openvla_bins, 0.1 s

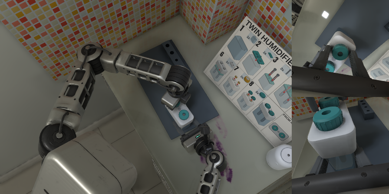R 139 89 1074, -46 -61 65, 85 -51 13, 51. L 106 16 1012, 5 34 94, 59 -77 25, 45. Base. Camera 1108, -5 -34 -94

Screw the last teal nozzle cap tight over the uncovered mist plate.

128 128 128 128 128 128 96 128 128 128 128 128 127 11 128 128 128
